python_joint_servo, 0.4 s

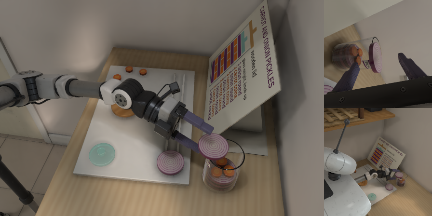R joints -94 61 85 116 103 29 -79, 796 164 136, 90 -38 -20, 18 -8 98, 86. Torso joints 602. Base. Camera 765 -260 717, -11 66 -75, 99 15 -1
arm.servo_j([-1.645, 1.069, 1.476, 2.030, 1.801, 0.503, -1.376])
arm.gripper.move(0.086)
torso.move(0.602)
base.move(0.000, 0.000, 0.000)

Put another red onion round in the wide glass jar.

arm.servo_j([-1.646, 1.067, 1.477, 2.030, 1.800, 0.503, -1.375])
arm.gripper.move(0.041)
